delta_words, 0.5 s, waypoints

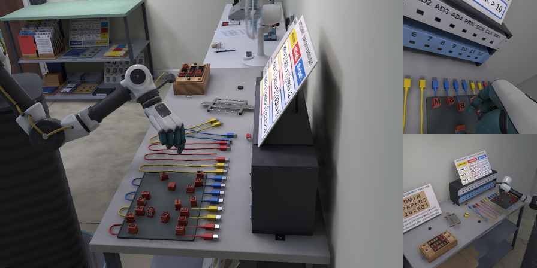R -120 607 1038, 1 100 0, 70 0 -71, 17, tips 15 24 125, 15 69 125, 6 44 74, -10 40 66, -21 39 60. Base. Camera 1570, -3 48 88, 100 7 0

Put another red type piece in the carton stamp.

R left 10 up 1 near 41 tipaway 0 open 1t500500500i499501500m500500500r500500500l500500500 B500500500
